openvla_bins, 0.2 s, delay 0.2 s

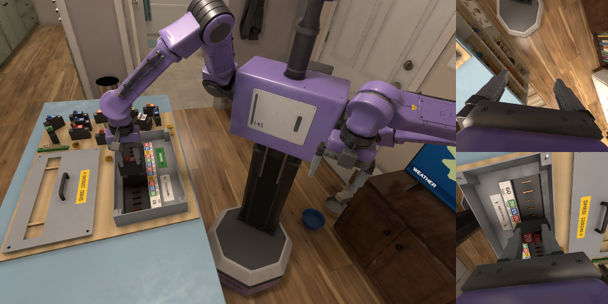R -324 28 806, -9 75 66, -94 14 -30, 39. L 262 66 610, -9 75 66, 90 35 -27, 94. Base. Camera 1562, 9 -75 -66

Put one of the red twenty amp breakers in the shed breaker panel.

126 139 136 127 129 127 78 128 128 128 128 128 128 255 128 128 128
